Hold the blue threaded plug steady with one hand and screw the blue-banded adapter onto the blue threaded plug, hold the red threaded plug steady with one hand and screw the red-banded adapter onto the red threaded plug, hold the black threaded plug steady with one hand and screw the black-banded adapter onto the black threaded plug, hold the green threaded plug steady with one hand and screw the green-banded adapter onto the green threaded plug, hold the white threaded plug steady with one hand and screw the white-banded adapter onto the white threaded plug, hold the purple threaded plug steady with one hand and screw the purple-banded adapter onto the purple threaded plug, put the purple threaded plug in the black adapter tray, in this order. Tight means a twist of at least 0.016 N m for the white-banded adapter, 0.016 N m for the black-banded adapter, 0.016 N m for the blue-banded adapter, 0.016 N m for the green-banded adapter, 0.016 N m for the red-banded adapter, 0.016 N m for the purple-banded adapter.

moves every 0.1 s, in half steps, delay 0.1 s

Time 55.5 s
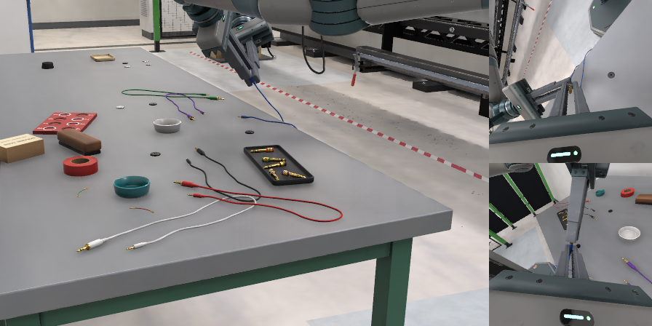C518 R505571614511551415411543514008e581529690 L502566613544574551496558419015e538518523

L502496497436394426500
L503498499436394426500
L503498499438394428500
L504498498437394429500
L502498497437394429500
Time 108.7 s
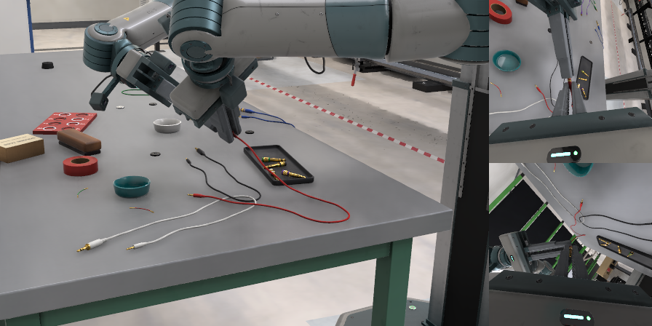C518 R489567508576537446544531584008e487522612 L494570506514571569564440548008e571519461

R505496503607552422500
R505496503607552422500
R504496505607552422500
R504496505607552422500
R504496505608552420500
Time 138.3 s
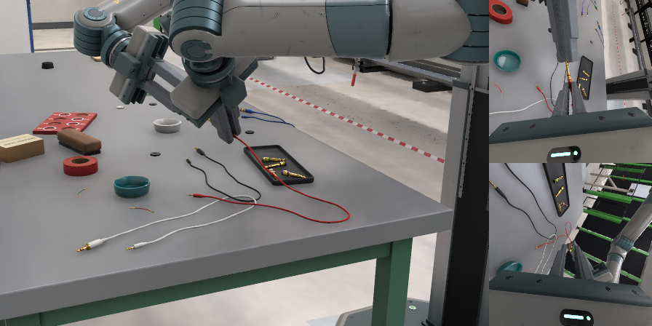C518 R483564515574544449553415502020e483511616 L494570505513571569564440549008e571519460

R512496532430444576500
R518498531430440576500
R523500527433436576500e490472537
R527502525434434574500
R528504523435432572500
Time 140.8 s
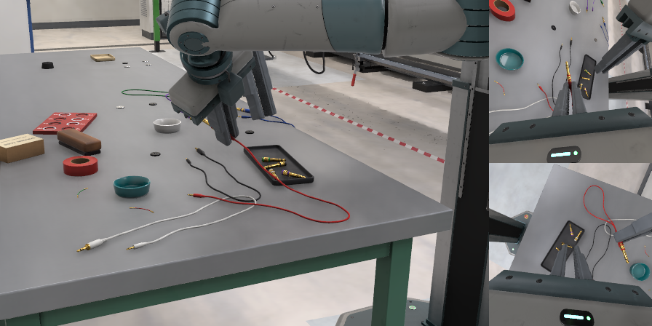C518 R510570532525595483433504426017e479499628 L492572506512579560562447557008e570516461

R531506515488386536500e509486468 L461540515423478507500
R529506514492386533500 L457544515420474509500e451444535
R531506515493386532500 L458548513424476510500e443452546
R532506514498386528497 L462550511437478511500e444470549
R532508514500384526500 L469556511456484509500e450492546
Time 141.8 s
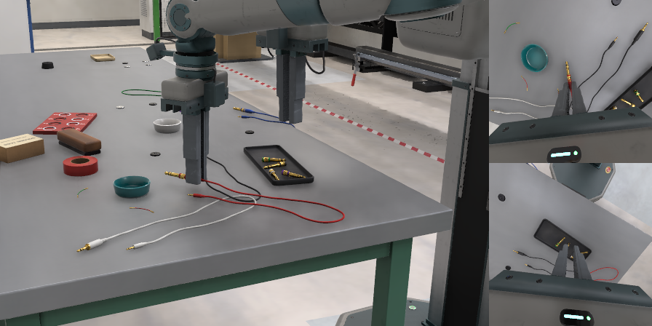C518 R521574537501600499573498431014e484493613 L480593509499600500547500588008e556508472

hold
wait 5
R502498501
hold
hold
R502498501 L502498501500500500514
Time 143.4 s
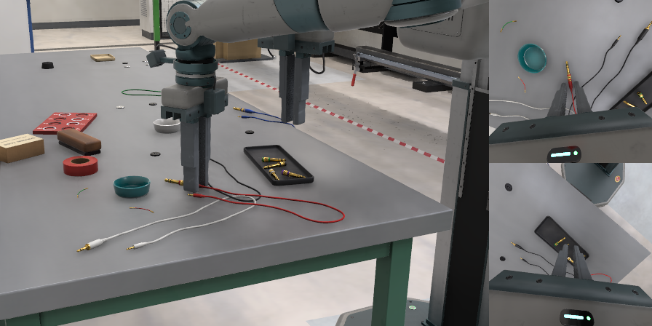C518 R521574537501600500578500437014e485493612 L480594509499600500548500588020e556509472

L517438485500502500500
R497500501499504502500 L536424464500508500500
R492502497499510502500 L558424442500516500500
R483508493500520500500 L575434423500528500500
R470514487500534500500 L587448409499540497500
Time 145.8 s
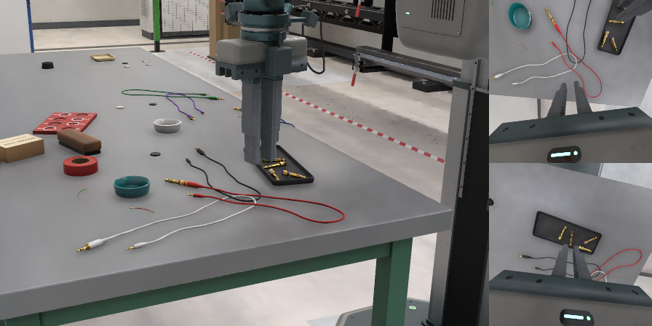C518 R511582532500600500544500410014e485499611 L505574481500600500579500561020e585498450

R510548507
R508548506
R507544504500502500500
R505532503
R502520504
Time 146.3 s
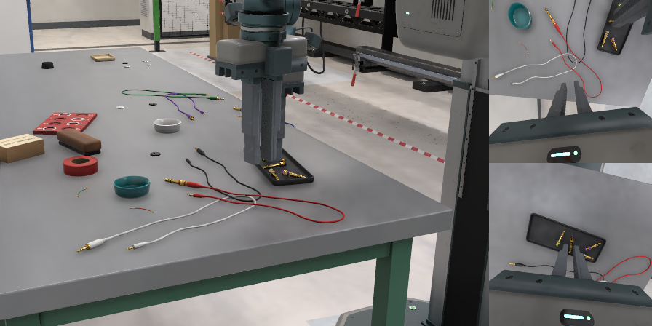C518 R512591533500600500544500410014e485505611 L505574481500600500579500561020e585498450

R501510503
hold
hold
hold
R501498503
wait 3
R501498503500500500486
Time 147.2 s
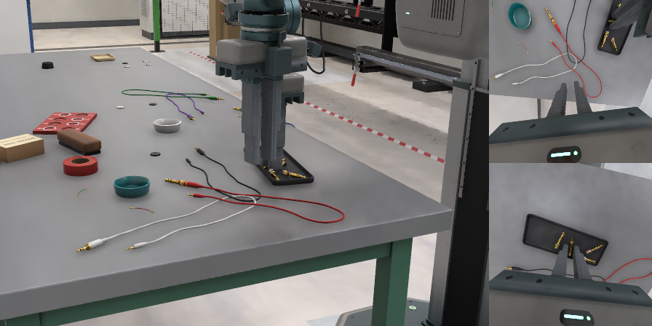C518 R512594533500600500543500410014e485506611 L505574481500600500579500561020e585498450

hold
hold
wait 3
R501486503 L502498508
R498472506 L502500516
R486448517e496488502 L502502530e486498507
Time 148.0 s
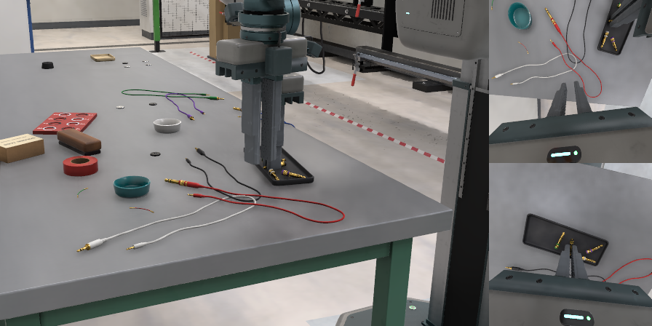C518 R512593533500600500543500410005e485505611 L505574482500600500579500561020e584498451

R470432538500506500500e481456543 L503506543e481498511
R445428565498518499500 L504508555
R424436589498534499500 L504508563
R413452603500554500500 L504510567
R404464609500572500500 L502512569
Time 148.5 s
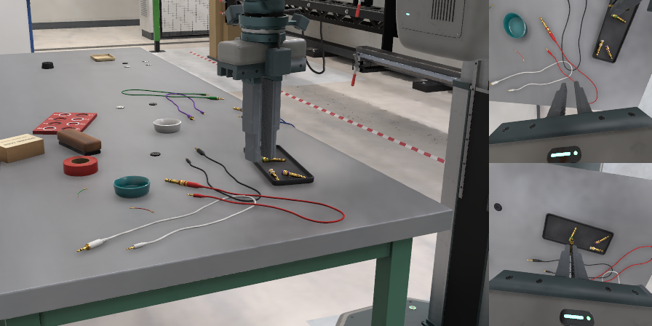C518 R504581541500600499535499406005e481498622 L506575490500600500579501561020e582498452

R403472611502584501500 L505512568
R404478609501588498500 L505512568
R411480602501584498500e491486604 L506510564
R420482591500574500500 L504508555
R440486568502556501500 L503506543
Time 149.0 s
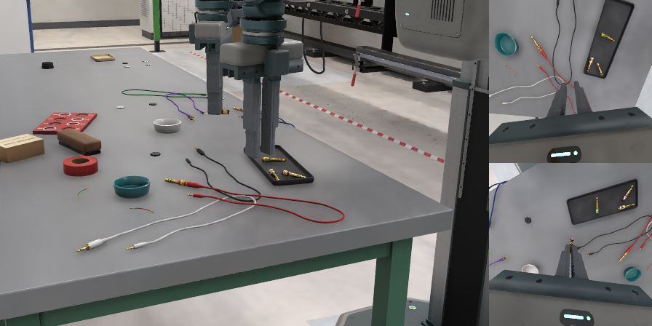C518 R484576563501600500479500402005e476494647 L506578504500600500579501561020e576499456

R461492548502538501500 L503504528
R481494526502522501500
L503500507
hold
R502498501
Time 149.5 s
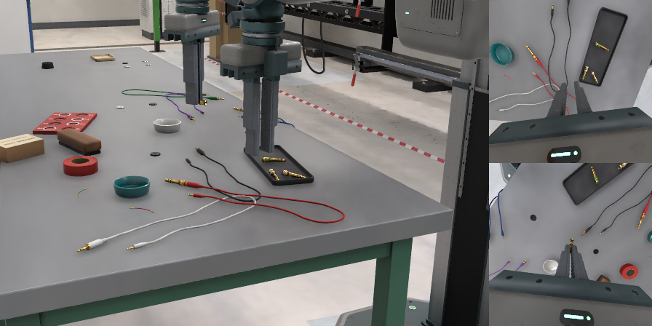C518 R475574573500600500452500412005e476492657 L506579510500600500579501561020e573500457

hold
hold
B500496495
B501484481
B502469463
B503457449
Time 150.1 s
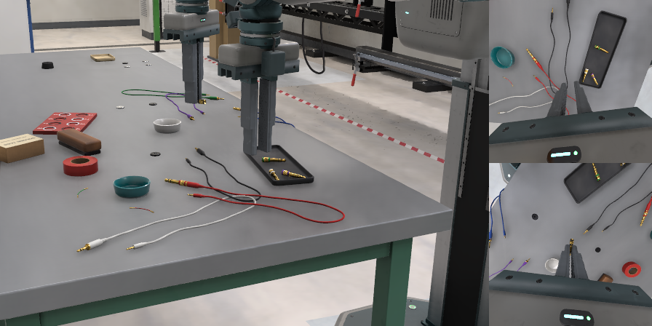C518 R474574577500600501450501413005e476492662 L504580513499600500581500559020e569500460

L495496516498502499500 B503455445
L500496507 B503461453
B502475470
hold
hold
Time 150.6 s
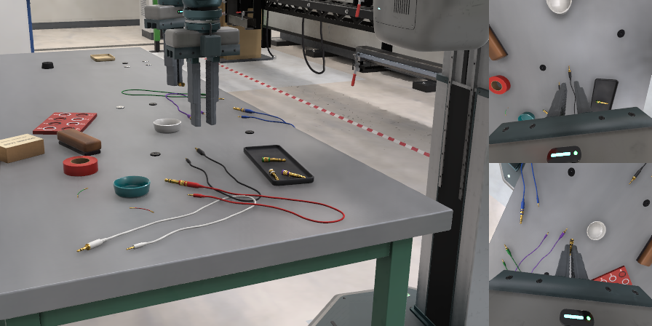C518 R461574623501600499437499423005e478492703 L480579555500600499590500544020e537500489

hold
hold
hold
hold
hold
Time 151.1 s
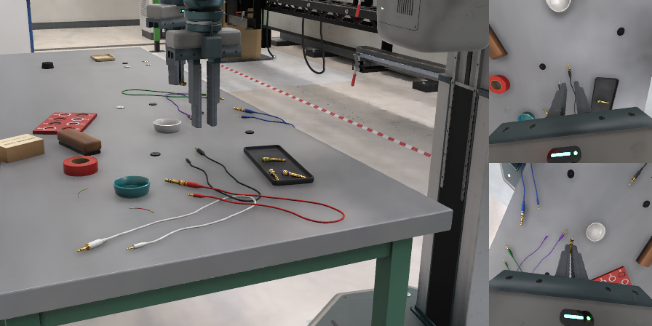C518 R461574620500600500437500422005e478492703 L481579552500600500590500545020e537500489

hold
hold
hold
hold
hold
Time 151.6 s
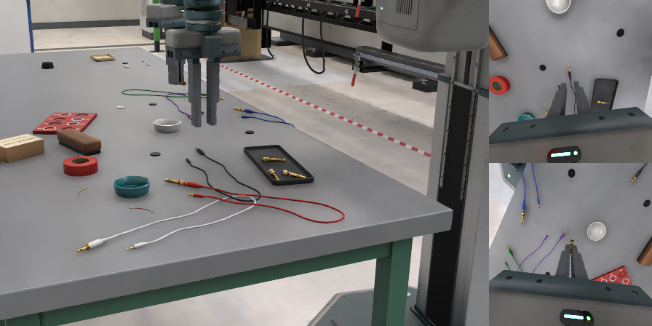C518 R462574620500600500437500422005e478492702 L481579552500600500590500545020e537500489

L501502503
L501510503
L500522507500502500500
L498534511
L497546512
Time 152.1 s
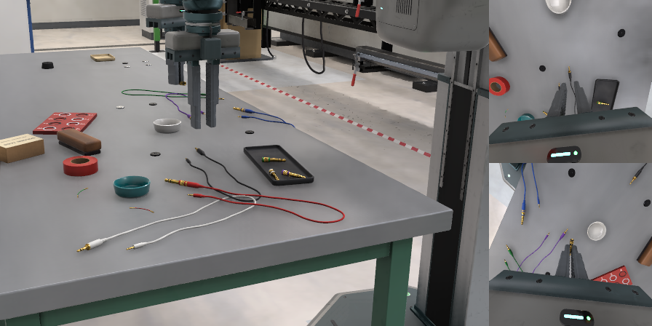C518 R462574620500600500437500422005e478492702 L481582553500600500590500544020e536502489

L498554511500502500500
L498554506
L501548506500504500500
L501536503
L502522501
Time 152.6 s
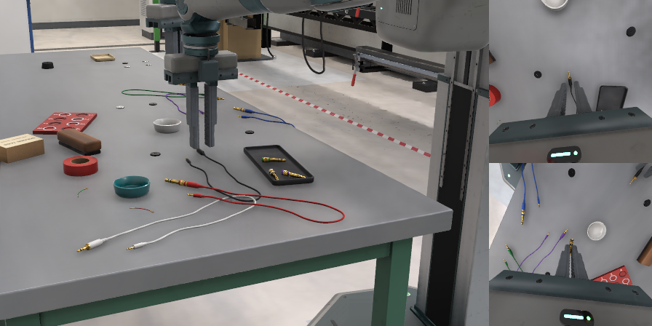C518 R462574620500600500437500422005e478492702 L480592554500600500591500542020e534508491

L502512501
hold
hold
hold
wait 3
L503498499500500500481
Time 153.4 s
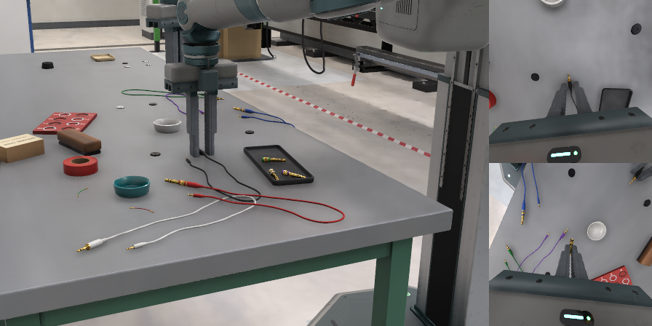C518 R462574620500600500437500422005e478492702 L480595555500600500591500542020e534509492

hold
hold
L502498501
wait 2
R502494489499500504500 L502492501
R500490474499498509500 L502486501
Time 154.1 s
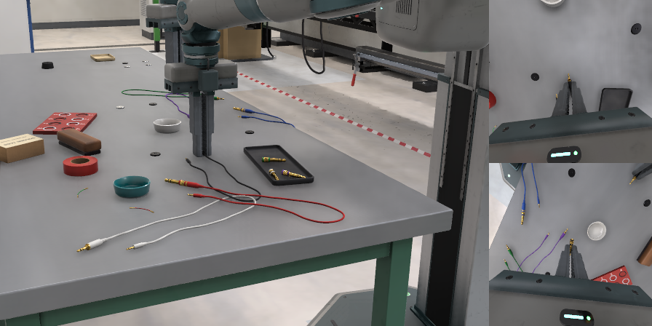C518 R462574620500600500437500422005e478492702 L480595554500600500591500542008e535509491

R499482444500496519500 L502474501
R496476416501494527500 L503464499507498497500
R496468387500492536500 L503452499518494491500
R493464369501492542500 L504446498535490483500
R495460360501490546500 L505444496556484470500
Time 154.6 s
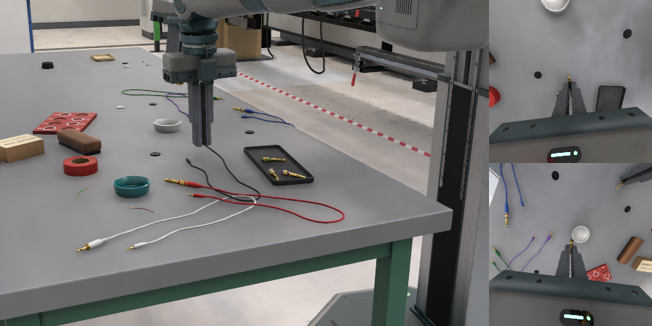C518 R461569602481598500441488420005e476488686 L480587555504600509589492544008e537507489

R495460355501490546500 L505442496573478459500
R501464354500490543500e520468343 L505442496585476451500
R508470357502492537500e528478346 L505440496587476448500
R523482371502494530500e532490358 L505442496583478447500
R536494392501496520500e532504380 L505448496574482450500
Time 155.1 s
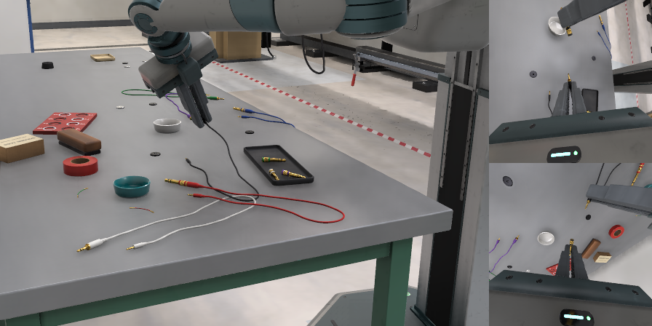C518 R461562572454589499452474416005e481482654 L481576553528573563571440538008e543518485

R538504424499498512500 L506460499554488462500
R533508457 L504474501538494472500
R521504483 L504484505
L502492504509500494500
R504500501
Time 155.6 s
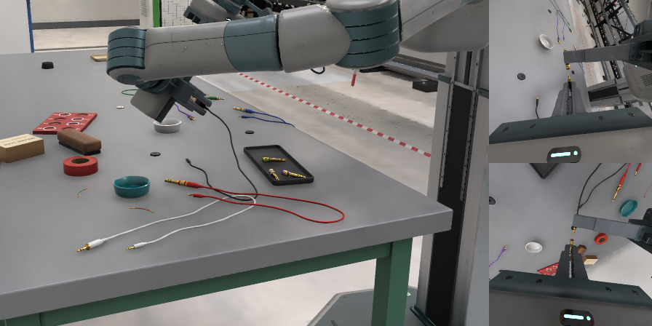C518 R467564561449586499454472416005e484483642 L481570552535547581556420522008e541525488

hold
hold
hold
L502498504
hold
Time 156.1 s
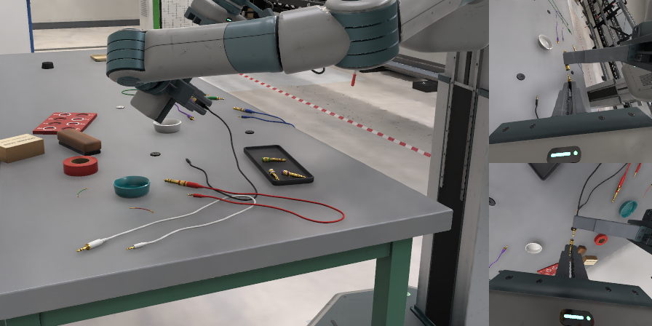C518 R467564561449586499454472416005e484483642 L481570552535546581556420521008e541525488

hold
hold
hold
hold
hold
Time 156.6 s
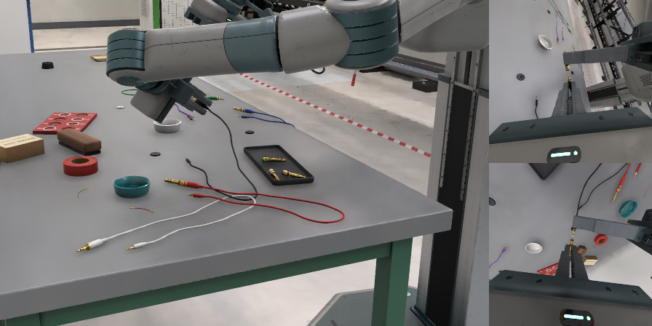C518 R467564561449586499454472416005e484483642 L481570552535546581556420521008e541525488

hold
hold
hold
hold
hold
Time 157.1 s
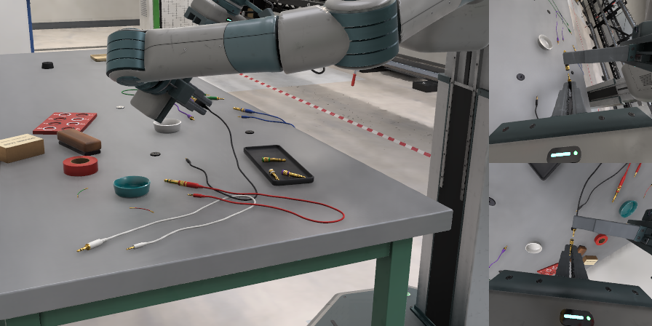C518 R467564561449586499454472416005e484483642 L481570552535546581556420521008e541525488

R504498501
R507498497499502502500
R511500495
R513502492
R514504493
R516504491
R514504493
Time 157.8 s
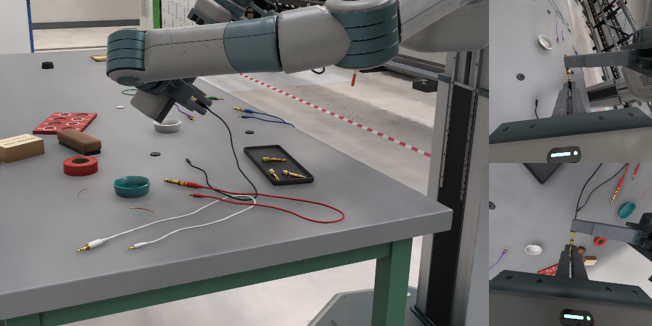C518 R469565559449586499453471416005e485483639 L481570552535546581556420521008e541525488

R514504493
R513504494
R509502497
R507500500
R504498501
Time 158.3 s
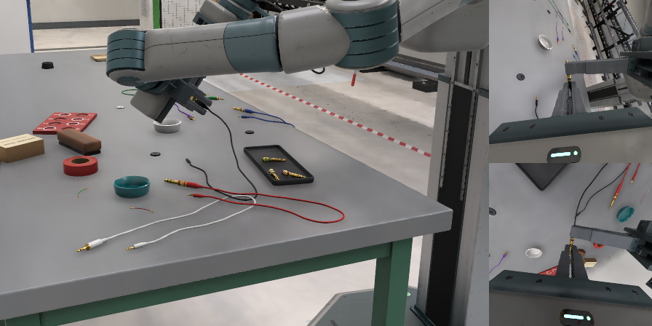C518 R471566558449586499453471416005e486484638 L481570552535546581556420521008e541525488

hold
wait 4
R504498501500500500517
hold
hold
hold
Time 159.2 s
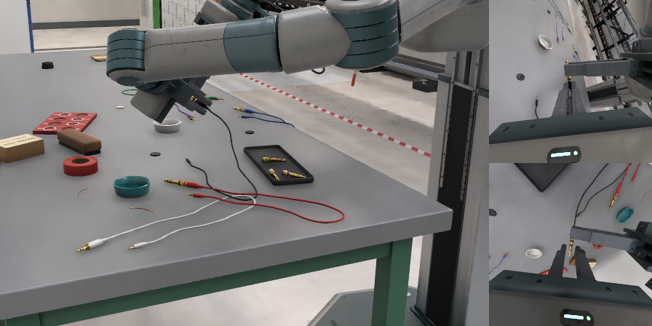C518 R472566557449586499453471416022e486484637 L481570552535546581556420521008e541525488

R501498503496498495500
R501498503489494483500
R503500502479486462500
R506500502466478439500
R510500499454472421500
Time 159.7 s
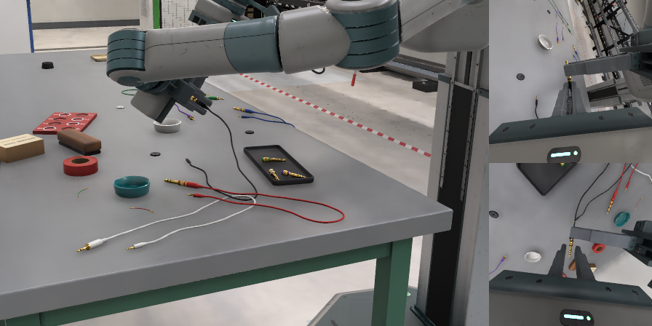C518 R472566557465593489454472416022e482488648 L481570552535546581556420521008e541525488

R509500497445468413500
R511500495440464413500
R509498494435460416500
R509498494430452425500
R509498494424444438500
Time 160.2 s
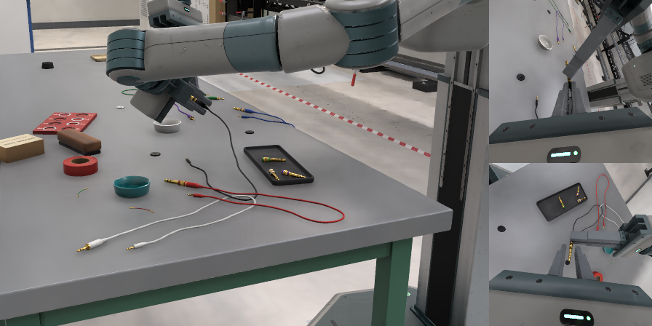C518 R474566556530582452458466416022e477515671 L481570552535547581556420522008e541525488

R508500496420438454500e540658464
R509500497422436473500e546630420
R511500498426436489494e545586393
R513500499436444503500
R512500501447456511500
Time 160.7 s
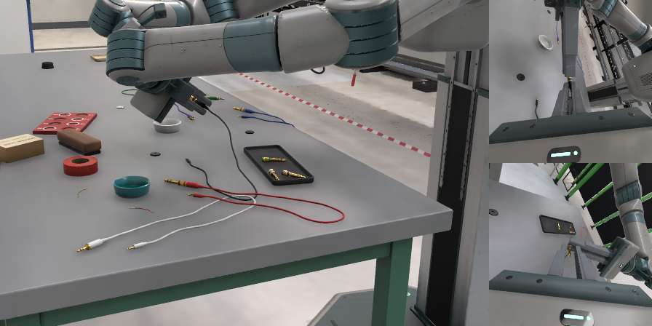C518 R475567555567545441481434427016e483537663 L481570552535547581556420522008e542525488

R509498501466472511500
hold
hold
hold
hold
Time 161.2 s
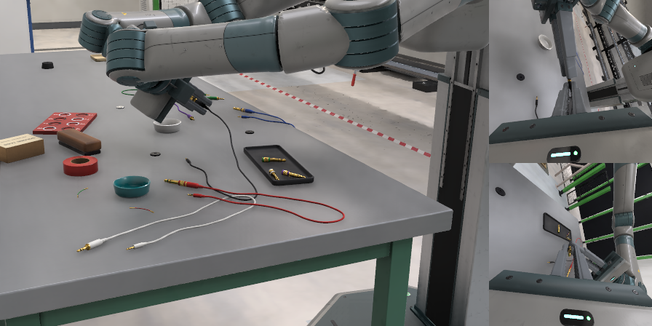C518 R476567555575537445495421439016e486538653 L481570552535546581556420521008e541525488

R502500504500500500497
R504500505500500500492
hold
R504498505505504496500
R502498504534518474500
R502498504568534449500
